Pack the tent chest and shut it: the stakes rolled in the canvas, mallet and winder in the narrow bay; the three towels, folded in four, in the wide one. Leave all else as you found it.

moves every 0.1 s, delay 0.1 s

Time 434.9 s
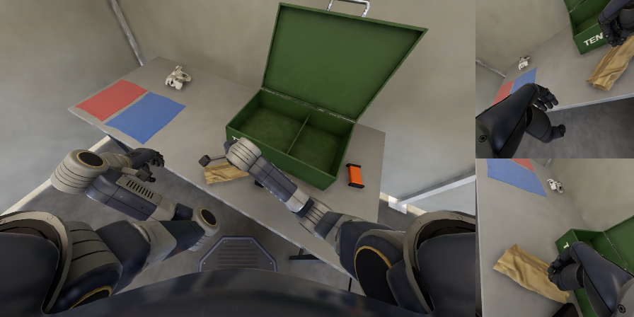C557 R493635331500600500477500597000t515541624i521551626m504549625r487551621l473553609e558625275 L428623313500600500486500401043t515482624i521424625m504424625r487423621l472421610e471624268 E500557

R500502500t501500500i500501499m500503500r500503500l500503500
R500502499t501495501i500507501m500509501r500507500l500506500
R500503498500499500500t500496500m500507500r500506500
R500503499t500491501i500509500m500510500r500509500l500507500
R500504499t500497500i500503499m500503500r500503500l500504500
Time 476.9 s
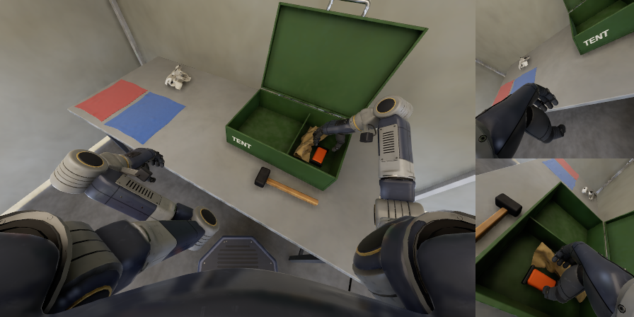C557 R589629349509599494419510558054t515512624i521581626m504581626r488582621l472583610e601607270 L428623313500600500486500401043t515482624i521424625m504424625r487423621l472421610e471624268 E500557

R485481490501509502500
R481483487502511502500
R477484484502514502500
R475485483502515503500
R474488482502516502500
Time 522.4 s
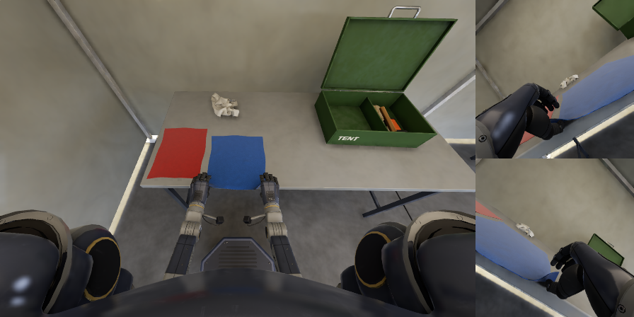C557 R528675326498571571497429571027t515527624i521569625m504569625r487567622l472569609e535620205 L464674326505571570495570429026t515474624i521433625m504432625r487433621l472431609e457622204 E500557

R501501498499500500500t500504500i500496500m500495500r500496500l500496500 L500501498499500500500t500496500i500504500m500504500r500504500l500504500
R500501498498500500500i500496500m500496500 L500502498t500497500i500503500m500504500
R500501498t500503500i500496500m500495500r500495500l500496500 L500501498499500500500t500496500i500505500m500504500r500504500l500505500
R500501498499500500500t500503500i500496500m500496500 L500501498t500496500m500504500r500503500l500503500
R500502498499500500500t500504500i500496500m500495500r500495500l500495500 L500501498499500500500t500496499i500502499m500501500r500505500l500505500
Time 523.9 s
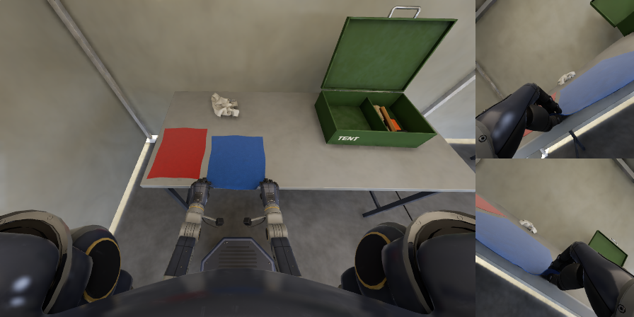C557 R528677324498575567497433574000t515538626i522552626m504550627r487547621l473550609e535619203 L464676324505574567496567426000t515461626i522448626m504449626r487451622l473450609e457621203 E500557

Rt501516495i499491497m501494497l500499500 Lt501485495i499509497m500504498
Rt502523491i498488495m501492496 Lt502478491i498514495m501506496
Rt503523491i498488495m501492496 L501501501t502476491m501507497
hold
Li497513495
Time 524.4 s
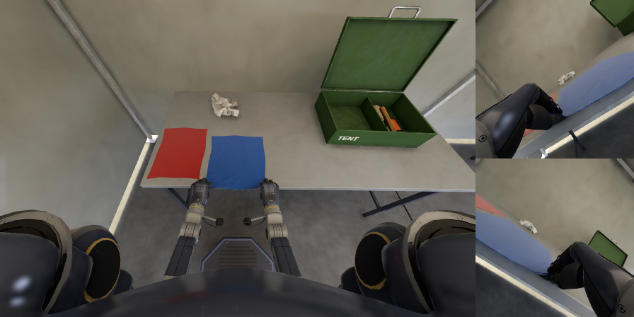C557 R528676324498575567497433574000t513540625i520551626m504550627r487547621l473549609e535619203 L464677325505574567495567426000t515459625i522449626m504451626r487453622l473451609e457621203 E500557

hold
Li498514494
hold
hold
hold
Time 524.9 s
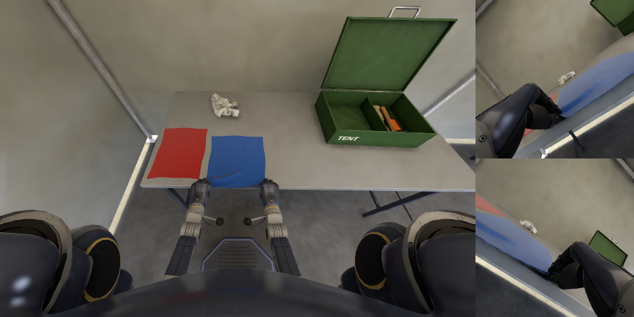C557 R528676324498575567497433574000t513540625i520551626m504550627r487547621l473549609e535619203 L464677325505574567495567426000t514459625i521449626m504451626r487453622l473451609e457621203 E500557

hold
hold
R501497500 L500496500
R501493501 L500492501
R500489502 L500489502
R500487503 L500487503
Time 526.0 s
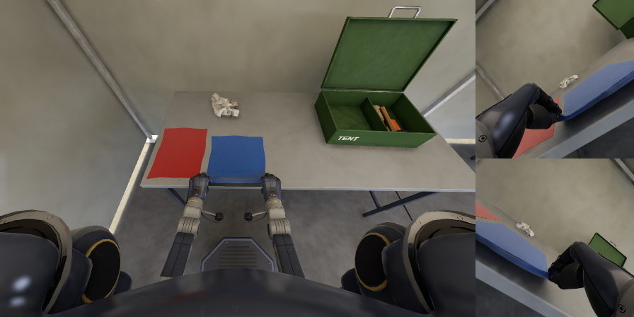C557 R529667327498575567497433575000t513540625i520551626m504550627r487547621l473549609e535618202 L464667327505574567495567426000t514458625i521448626m504450626r487453622l473451609e455620202 E500557

R500476513 L501476509500499500500
R501475516500498500500 L501474510
R502474517500498500500 L501474510
R501473517500498500500 L501473509
R500472517500498500500 L500473508500499500500
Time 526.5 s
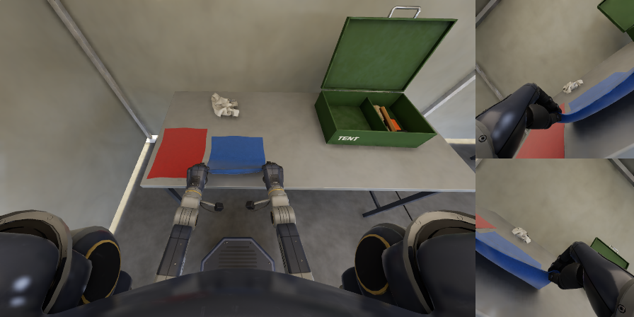C557 R529652335496574567495433574000t513540625i520551626m504550627r487547621l473549609e540623207 L464652333504575567496567426000t514458625i521448626m504450626r487453622l473451609e453622204 E500557

R500472516500497500500 L500473506
R501473516501497500500 L501472504501499501500
R501472517501497500500 L502472503501498500500
R501471517501496500500 L502472503501498500500
R500471517501496500500 L502471503501498500500
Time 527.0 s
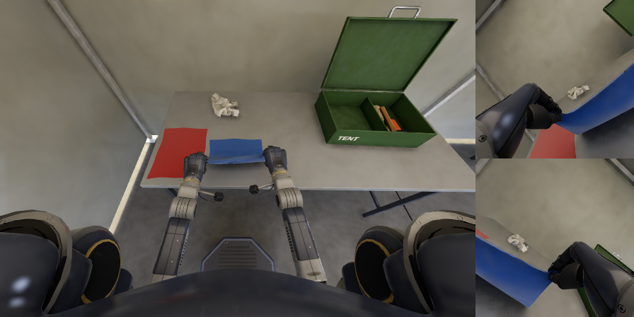C557 R529639344493574567491433573000t513540625i520551626m504550627r487547621l473549609e547627215 L465639336503574567498567426000t514458625i521448626m504450626r487453622l473451609e455623205 E500557

R500471518501496500500 L502470503501498500500e501503507
R500471518501495500500 L502471502501498500500
R499470517502494500500 L503471501502499500500
R499471515502495500500 L503472501502498500500
R499472514501495500500 L503472500501498500500
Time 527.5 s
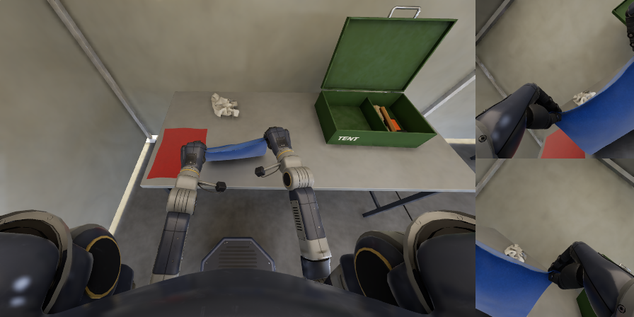C557 R528622355486572567484431571000t513540625i520551626m504550627r487547621l473549609e552632233 L466622338500573569500569427000t514458625i521448626m504450626r487453622l473451609e456625210 E500557

R500473514501495500500i500488495 L503473499501498500500
R500473513501495500500 L504473498501498500500
R499472513501494501500 L505472497501497500500
R499471513501494501500 L505471496501497500500
R499472512501494500500 L506472495501497500500
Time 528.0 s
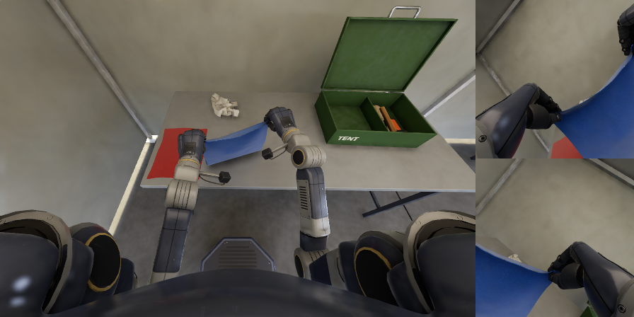C557 R527607363478571567478430568000t513540625i521551626m504550627r487547621l473549609e553632251 L468607337497572570504570429000t514458625i521448626m504450626r487453622l473451609e454629218 E500557

R498473511500494500500 L507473495
R498474510500494500500 L507475494500498500500
R498477509501495500500 L506478494500497500500
R498482507501496500500 L505482495
R499486504500496500500 L504486496500499500500
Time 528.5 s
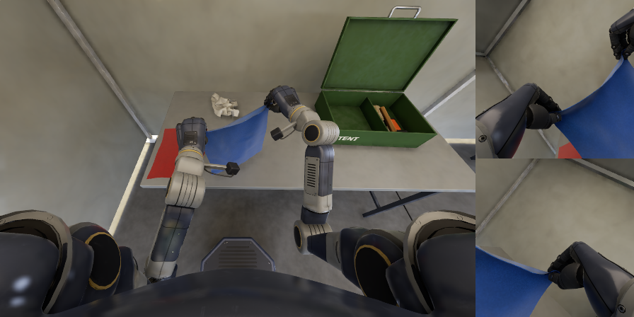C557 R526593369471571564470429564000t513540625i521551626m504550627r487547621l473549609e555629266 L471594335494571570507571430000t514458625i521448626m504450626r487453622l473451609e444633238 E500557

R500492502 L502492497500499500500
R500497500
hold
hold
hold
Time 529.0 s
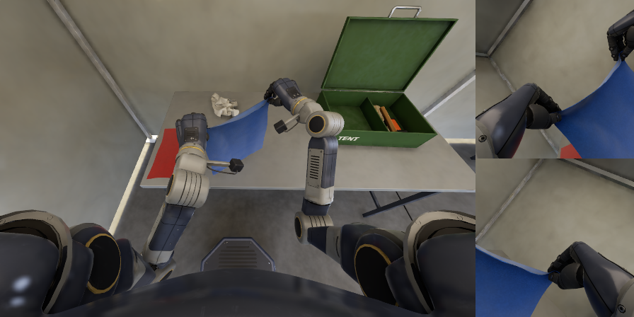C557 R526591370469571563469430564000t513540625i521551626m504550627r487547621l473549609e555628268 L472591334493571570508570430000t514458625i521448626m504450626r487453622l473451609e441633243 E500557

hold
L499499498
hold
hold
hold
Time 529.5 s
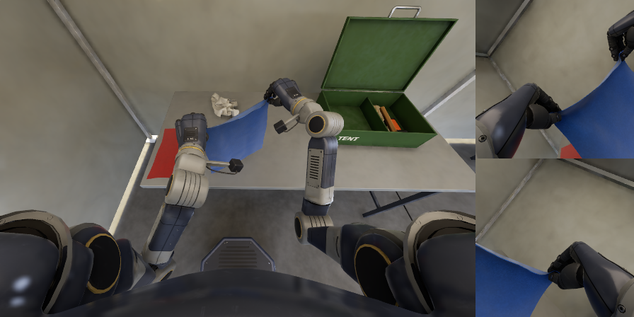C557 R526591370469571563469430564000t513540625i521551626m504550627r487547621l473549609e555628268 L472591334493571570508570430000t514458625i521448626m504450626r487453622l473451609e441633243 E500557

hold
hold
hold
hold
hold
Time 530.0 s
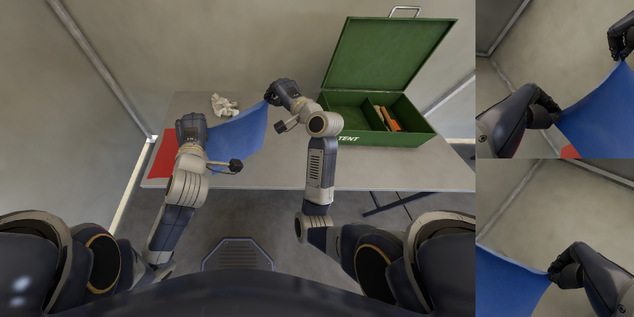C557 R526591370469571563469430564000t513540625i521551626m504550627r487547621l473549609e555628268 L472591334493571570508570429000t514458625i521448626m504450626r487453622l473451609e441633243 E500557

hold
hold
hold
hold
B500498502
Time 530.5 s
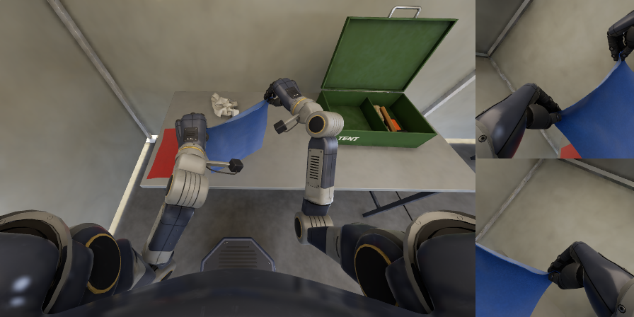C557 R526591370469571563469430564000t513540625i521551626m504550627r487547621l473549609e555628268 L472591334493571570508570429000t514458625i521448626m504450626r487453622l473451609e441633243 E500557

B499493506
B499486511
B498480517
B498474522
B497468527
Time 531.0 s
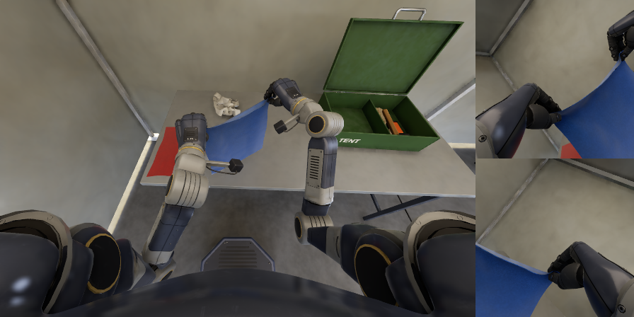C557 R526591370470571563469430564000t513540625i521550626m504550627r487547621l473549609e557628269 L472591334493571570508570429000t514458625i521448626m504450626r487453622l473451609e443633242 E500557

B497462532
B497456537
B497452541
B496447544
B496443547
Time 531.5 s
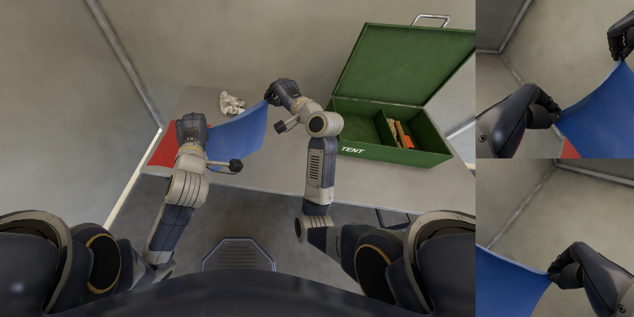C557 R526591370469571563469430564000t513540625i521550626m503550627r487547621l473549609e558628269 L472591334493571570508570429000t515458625i521448626m504450626r487453622l473451609e444633242 E500557

B497440551
B497437554
B496434556
B496432557
B497431558
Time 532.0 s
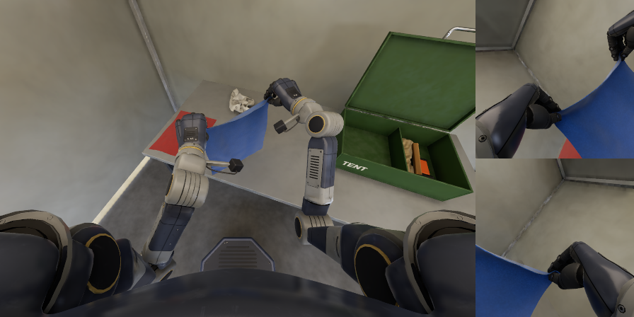C557 R526591370469571563469430564000t513540625i521550625m503550627r487547621l473549609e558628269 L472591334493571570508570429000t515458625i521448626m504450626r487453622l473451609e445633242 E500557

B497430559
B496429560
L500500500 B496430559
B497432558
B497433557
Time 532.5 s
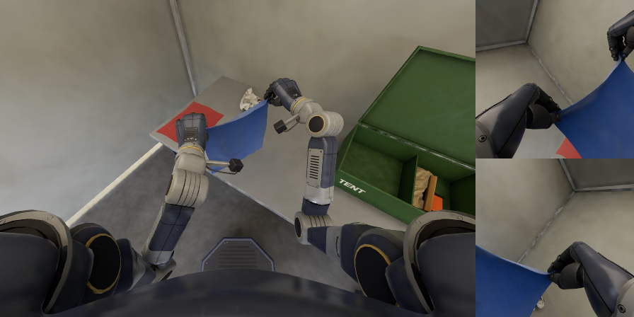C557 R526591370469571563469430564000t513540625i521550625m503550627r487547621l473549609e555628269 L472591334493571570508570429000t515458625i521448626m504451626r487453622l473451609e441633244 E500557

B496435555
B496438552
B497442549
B497445546
B496449543
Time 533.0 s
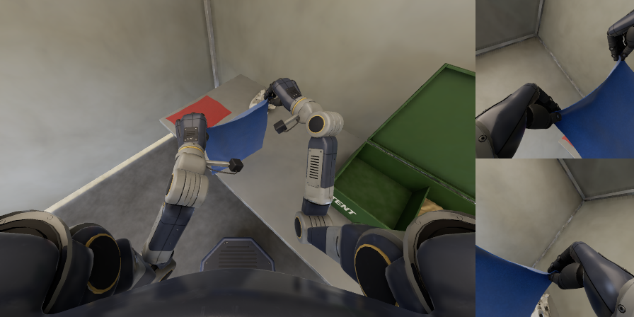C557 R526591370469571564469429564000t513541625i521550625m503550627r487547621l473549609e557628270 L472591334493571570508571430000t515458625i521448626m504451626r487453622l473451609e443633243 E500557

B496454539
B497460534
B498466529
B498471525
B498477520
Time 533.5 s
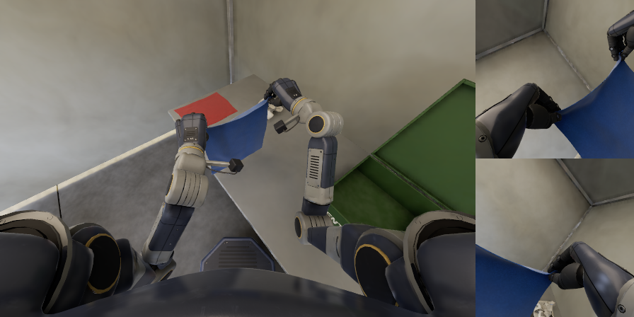C557 R526591370469571563469429564000t512541625i521550625m503550627r487547621l473549609e555628269 L472591334493571570508571430000t515458625i521448626m504451626r487453622l473451609e442633243 E500557

B498483514
B499490508
hold
hold
hold
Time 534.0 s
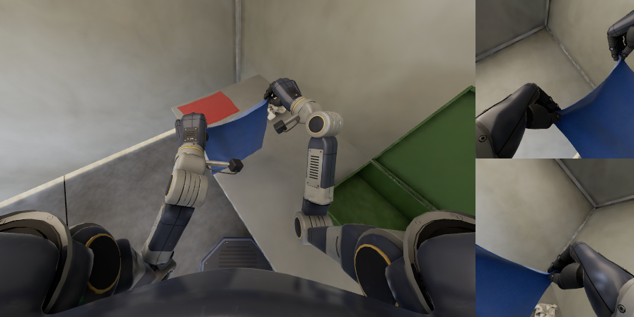C557 R526591370469571564469429564000t512541625i521550625m503550627r487547621l473549609e554628269 L472591334493571570508571430000t515458625i521448626m504451626r487453622l473451609e440633243 E500557

hold
hold
hold
hold
hold
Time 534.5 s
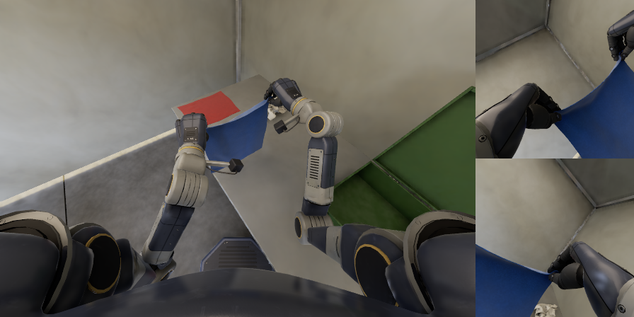C557 R526591370469571563469429564000t512541625i521550625m503550627r487547621l473549609e555628268 L472591334493571570508570430000t515458625i521448626m504451626r487453622l473451609e441633243 E500557

hold
hold
hold
hold
hold
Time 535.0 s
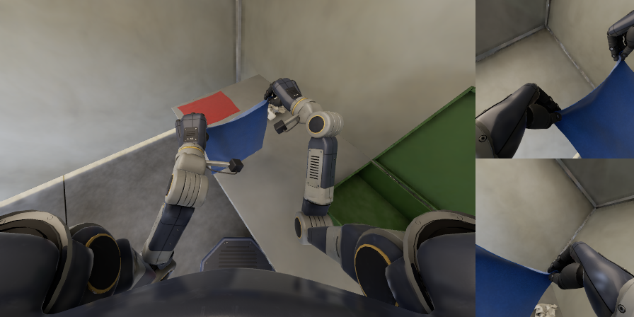C557 R526591370469571563469430564000t512541625i521550625m503550627r487547621l473549609e555628268 L472591334493571570508570429000t515458625i521448626m504451626r487453622l473451609e441633243 E500557

hold
hold
hold
hold
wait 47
R497503502 L497504502
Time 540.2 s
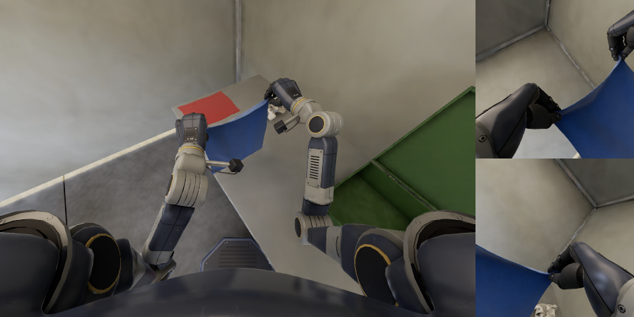C557 R526591370469571563469430564000t512541625i521550625m503550627r487547621l473549609e555628268 L472591334493571570508570429000t515458625i521448626m504451626r487453622l473451609e441633243 E500557

R494508506 L494508506
R492512508 L492512509500501500500m500506496
R491514510500501500500 L491515512
R490516512 L490516514
R489517514 L489517514
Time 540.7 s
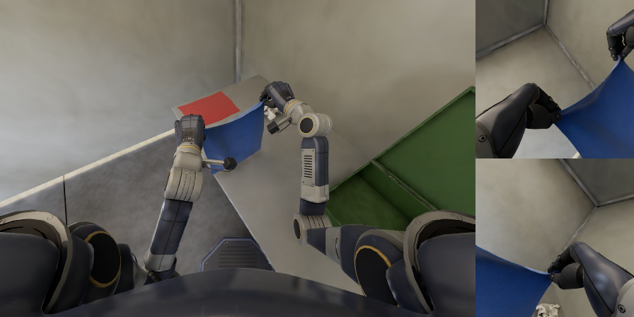C557 R522598376470571563469430564000t512541625i521550625m503550627r487547621l473549609e554628268 L468598340493571570507570429000t515458625i521448626m503451625r487453622l473451609e447632233 E500557

R489517514 L488517514501501500500
R489516513 L489517514
R490516513 L490516514
R490515514 L490516514
R490516514 L489516515500500500500
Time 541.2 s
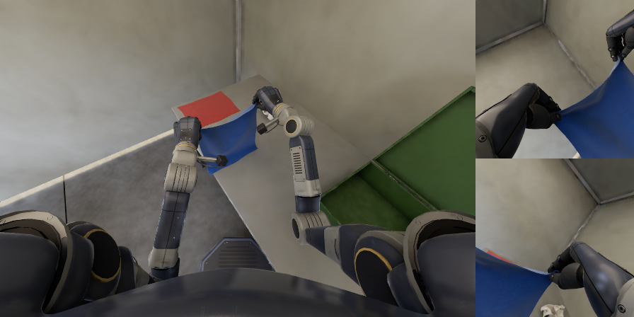C557 R516607384470571564469430564000t512541625i521550625m503550627r487547621l473549609e553628270 L462607349494571570506571430000t515458625i521448626m503451625r487453622l473451609e450632230 E500557

R489517515 L489517516
R489517516 L489517516
R489517516 L488518516499500500500
R488518516 L488518516
R488518517499501499500 L488518517
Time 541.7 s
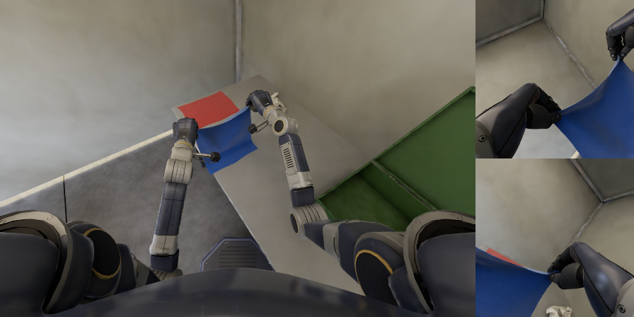C557 R510617393470571563469430564000t512541625i521550625m503550627r487547621l473549609e552626274 L456617358494572569506570429000t515458625i521448626m503451625r487453622l473451609e448632234 E500557

R489518517 L488518517
R489517517 L488517517499499500500
R489517516500500500500 L489517516
R489516516499500500500 L489517516499500500500
R489515515 L489516515
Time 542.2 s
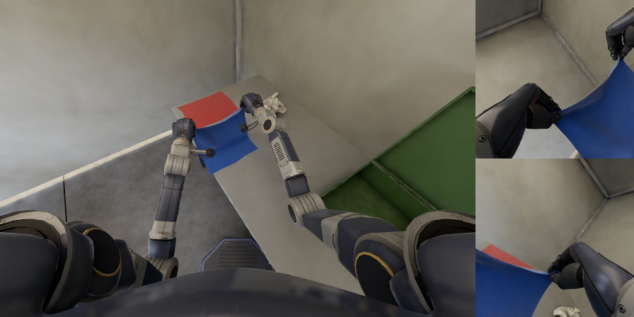C557 R504627403471573562469431566000t512541625i521550625m503550627r487547621l473549609e550622282 L449627368494573568507568427000t515458625i521448626m503451625r487453622l473451609e444633240 E500557

R489515514 L490515514499500500500
R490514513499500499500 L491514513
R492512513 L492513512
R492510511 L493511511499500500500
R494510509500500500500 L494510509
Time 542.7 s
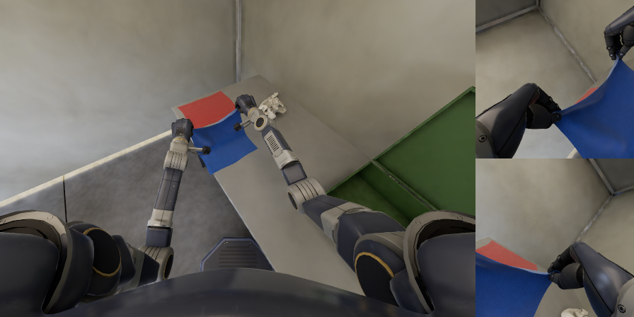C557 R498635411471574561468432567000t512541625i521550625m503550627r487547621l473549609e552615291 L444636375494574567507567426000t515458625i521448626m503451625r487453622l473451609e440632246 E500557

R496508507e503487514 L495507507
R498506505499500500500e496491510 L496506505
R497502501e497495506 L497503503
Re499498503 L499500500
hold
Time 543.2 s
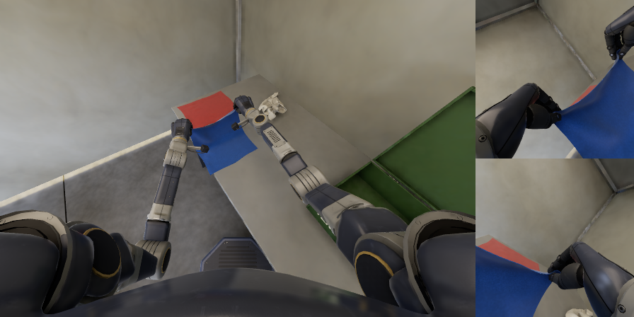C557 R496638414471574560468433567000t512541625i521550625m503550627r487547621l473549609e552611295 L442638378494574567507567426000t515458625i521448626m503451625r487453622l473451609e438632248 E500557

hold
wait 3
L501499498
hold
hold
hold
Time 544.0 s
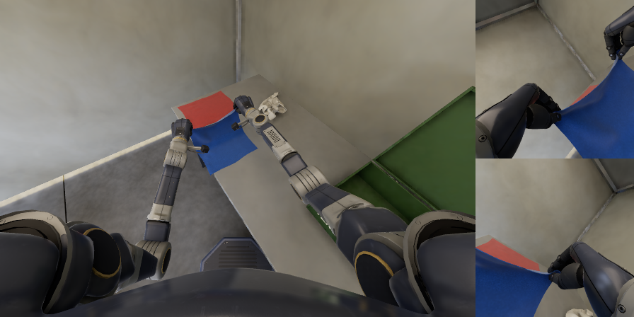C557 R496638414471574560468433567000t512541625i521550625m503550627r487547621l473549609e552611295 L443638378494574567507567426000t515458625i521448626m503451625r487453622l473451609e438632248 E500557

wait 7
R504499495 L503500495
R506501490 L505502491
R508503486e508509489 L508503488
R509503485e503513485 L510504486
R510504483e502515483 L510506484
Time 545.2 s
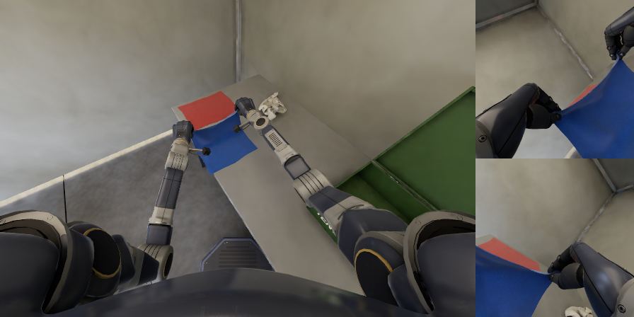C557 R499640410471574561468433567000t512541625i521550625m503550627r487547621l473549609e555615291 L445640374494574567507567426000t515458625i521448626m503451625r487453622l473451609e442633243 E500557

R511505482 L510507483
R511506482 L512507482
R511507482 L512508482
R512508482 L511509483
R511509482 L511509483
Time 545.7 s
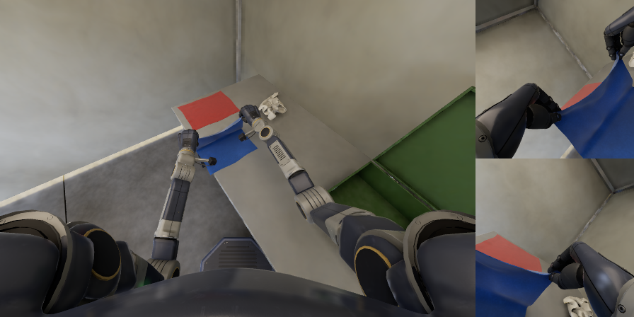C557 R505644401471574561468433567000t512541625i521550625m503550627r487547621l473549609e558622280 L451644366494574567507567426000t515458625i521448626m503451625r487453622l473451609e448632234 E500557

R509509484 L511509484
R509509485 L510509485
R509510485 L509511486e516496487
R510511486 L509512486e520495487
R510512486 L508513485e524494488
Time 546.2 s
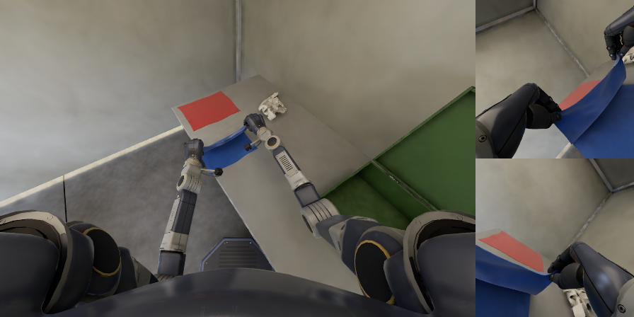C557 R510650393471574561468433567000t512541625i521550625m503550627r487547621l473549609e562626272 L457650358494574567507567426000t515458625i521448626m503451625r487453622l473451609e457630226 E500557

R509514486 L509514485e530492489
R508514487 L508515486e538488492
R509514488 L508515488e543485497
R508514488 L508514489e540484501
R507515489 L507513489500500500500e534484503
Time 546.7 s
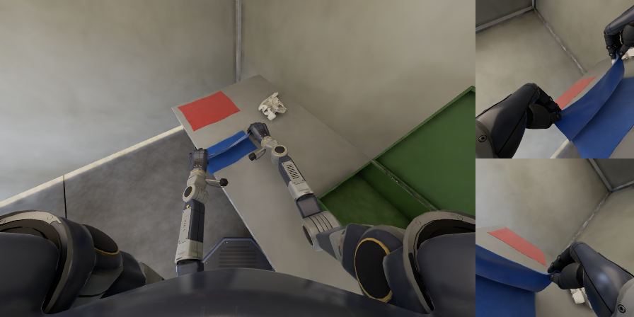C557 R515657387471574561468433567000t512541625i521550625m503550627r487547621l473549609e560629264 L461658351494574567507567426000t515458625i521448626m503451625r487453622l473451609e477623222 E500557

R506515490 L506516489e528486504
R505516490499500499500 L505516490e522489505
R505517490 L505516490e517491504
R505515491 L506515491499500499500e512493504
R504513492 L504513492
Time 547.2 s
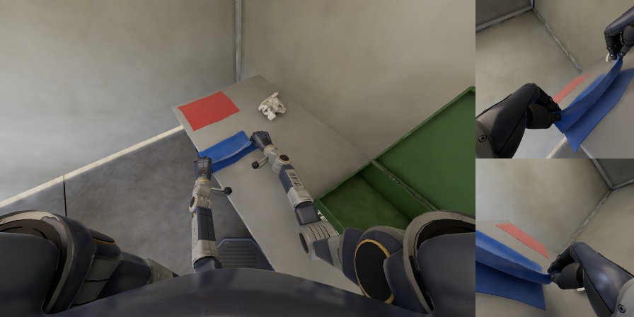C557 R519666382472575560468434568000t512541625i521550625m503550627r487547621l473549609e557631260 L465666346494575566507566426000t515458625i521448626m503451625r487453622l473451609e489617224 E500557

R503510494499500499500 L502510494499500500500
R501505497 L501506497
L500502498
hold
hold
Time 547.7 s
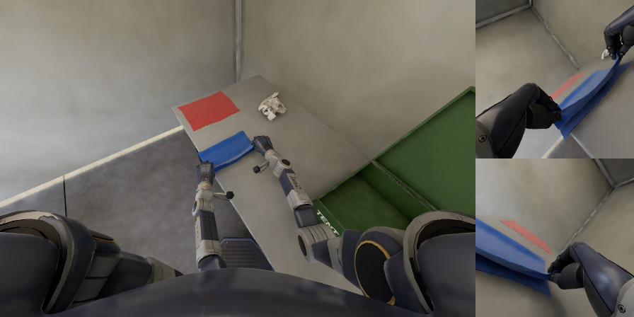C557 R520670380472576559467435568000t512541625i521550625m503550627r487547621l473549609e557631259 L466670344494575565507566425000t515458625i521448626m503451625r487453622l473451609e490616225 E500557

hold
hold
hold
R499498499 L499500500
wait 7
R500499499
hold
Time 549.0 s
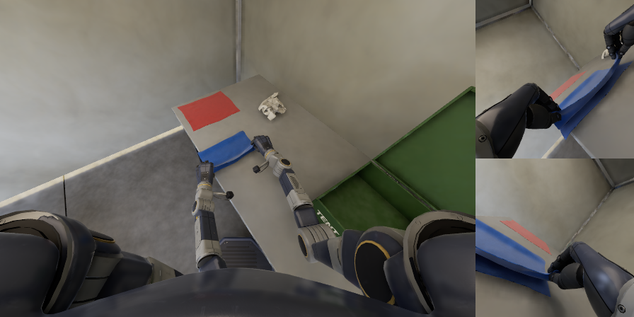C557 R520670380472576559467435568000t512541625i521550625m503550627r487547621l473549609e557631259 L466670344494576565507566425000t515458625i521448626m503451625r487453622l473451609e490617225 E500557

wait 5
R497495503 L497496503
R494491507501500501500 L495492507
R492488511 L492488511501500500500
R491487513501500500500 L491486513
R490485515 L490485515501500500500
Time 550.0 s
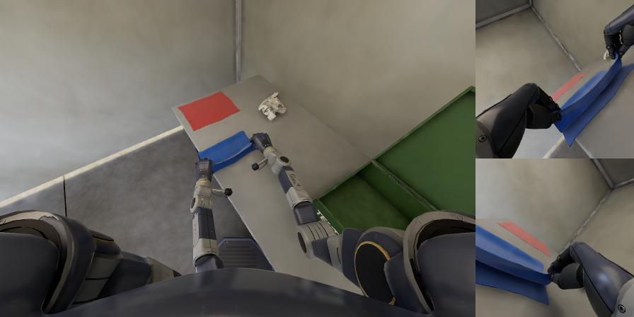C557 R518667383472575560468434568000t512541625i521550625m503550627r487547621l473549609e557630262 L464667347494575566507566425000t515458625i521448626m503451625r487453622l473451609e487619225 E500557

R489484515501500500500 L489485515
R490484514 L489485514
R490485514 L489486514
R490485514 L489486514
R489484515 L489485515
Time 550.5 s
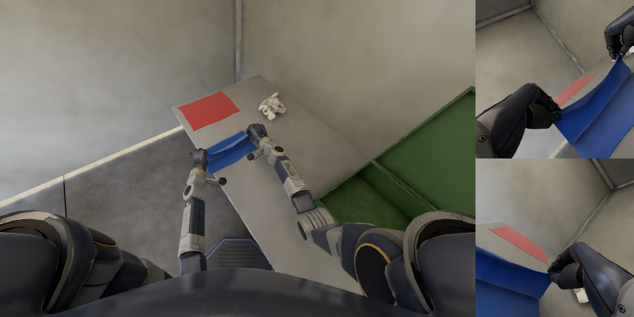C557 R512658392472574561468433567000t512541625i521550625m503550627r487547621l473549609e558626272 L458659357494575566507566426000t515458625i521448626m503451625r487453622l473451609e465629227 E500557

R489483516e505489522 L489483516
R488483516e504488522 L488483517
R490484516e501488521 L489484517
R489485515e499488520 L489485515
R491486513e499488518 L490486513
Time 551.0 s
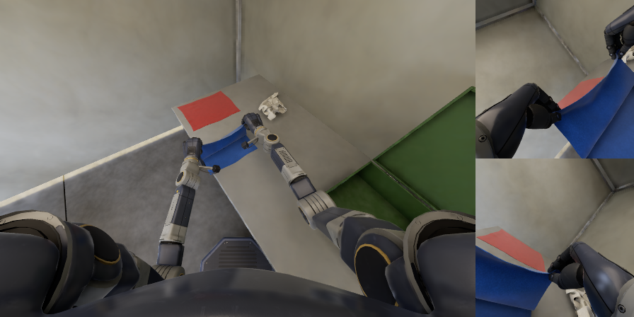C557 R506650401472574561468433567000t512541625i521550625m503550627r487547621l473549609e559620283 L452651366494575566507566426000t515457625i521448626m503451625r487453622l473451609e447633236 E500557

R492487511 L491487512
R493489509 L493489509
R494491507 L495492506
R498494503 L497495503
hold
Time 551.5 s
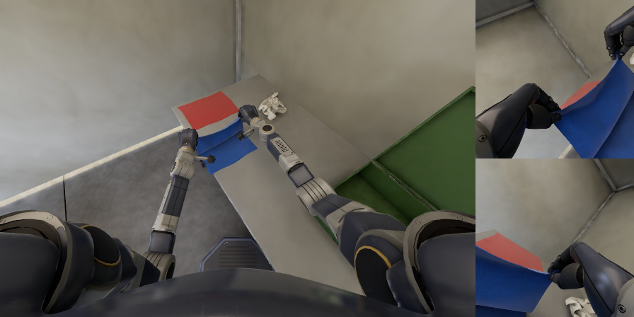C557 R502645407472574561468433567000t512541625i521550625m503550627r487547621l473549609e558616289 L448645372494575566507566426000t515457625i521448626m503451625r487453622l473451609e442633241 E500557

R501498498
hold
hold
hold
hold
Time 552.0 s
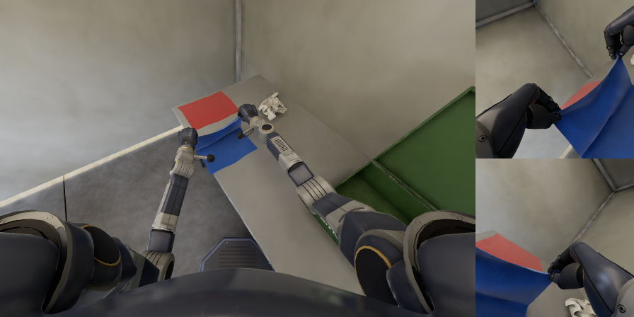C557 R502645407472574561468433567000t512541625i521550625m503550627r487547621l473549609e558616289 L448645372494575566507566426000t515457625i521448626m503451625r487453622l473451609e442633241 E500557

R501499498
hold
hold
R500498498
hold
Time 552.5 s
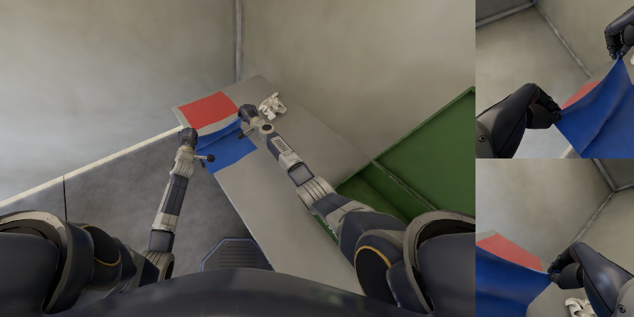C557 R502645407472574561468433567000t512541625i521550625m503550627r487547621l473549609e558616289 L448645372494575566507566426000t515457625i521448626m503451625r487453622l473451609e442633241 E500557

hold
hold
R501499498
R502502496 L502502496
R505505492 L504506493
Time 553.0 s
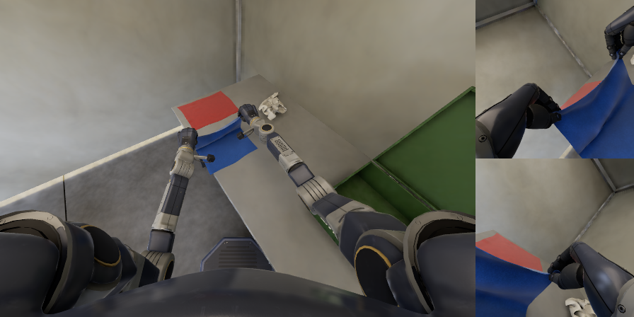C557 R502645407472574561468433567000t512541625i521550625m503550627r487547621l473549609e558616289 L448645372494575566507566426000t515457625i521448626m503451625r487453622l473451609e442633241 E500557

R506508489 L506509490
R508510488 L507511488
R507512486 L508513486
R508513486 L507514486
R509514486 L508514486
